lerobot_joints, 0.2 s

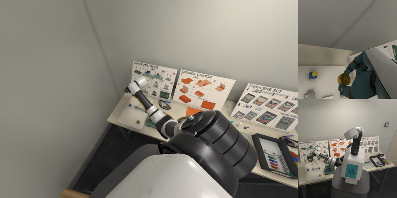R joints 20 14 88 11 -71 4, 551 -329 139, 1 0 -100, 100 -7 1, 11, tips 15 29 124, 16 65 125, 6 45 63, -10 42 56, -22 42 51. Torso joints 454. Base. Head -41 51. Camera 48 -55 763, 47 -42 -78, -66 -75 0
{"j1.pos": 20.0, "j2.pos": 14.0, "j3.pos": 88.0, "j4.pos": 11.4, "j5.pos": -70.7, "j6.pos": 3.7, "grip.pos": 12, "thumb_x.pos": 15.2, "thumb_y.pos": 28.8, "thumb_z.pos": 124.0, "index_x.pos": 15.6, "index_y.pos": 65.1, "index_z.pos": 125.1, "middle_x.pos": 6.3, "middle_y.pos": 44.7, "middle_z.pos": 63.1, "ring_x.pos": -10.4, "ring_y.pos": 41.7, "ring_z.pos": 56.2, "little_x.pos": -21.9, "little_y.pos": 41.7, "little_z.pos": 50.6, "t1.pos": 453.7, "forward.pos": 0.0, "left.pos": 0.0, "turn_left.pos": 0.0, "pan.pos": -41.4, "tilt.pos": 50.9}

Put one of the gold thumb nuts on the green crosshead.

{"j1.pos": 19.7, "j2.pos": 16.9, "j3.pos": 93.3, "j4.pos": 16.5, "j5.pos": -75.9, "j6.pos": 1.6, "grip.pos": 0, "thumb_x.pos": 17.2, "thumb_y.pos": 42.6, "thumb_z.pos": 120.1, "index_x.pos": 17.0, "index_y.pos": 52.9, "index_z.pos": 121.6, "middle_x.pos": 6.3, "middle_y.pos": 44.8, "middle_z.pos": 63.1, "ring_x.pos": -10.3, "ring_y.pos": 43.6, "ring_z.pos": 55.3, "little_x.pos": -21.3, "little_y.pos": 41.3, "little_z.pos": 50.8, "t1.pos": 453.7, "forward.pos": 0.1, "left.pos": -0.1, "turn_left.pos": 0.0, "pan.pos": -41.4, "tilt.pos": 50.9}
